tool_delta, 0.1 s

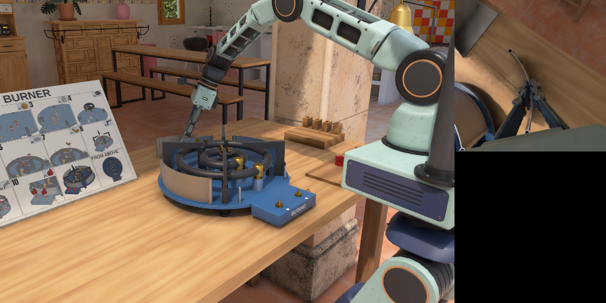R -137 408 1258, -40 91 -6, -15 0 99, 3. Base. Camera 462, 0 34 94, 100 0 0

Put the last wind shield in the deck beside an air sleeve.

R512500473500500500497 B500500500
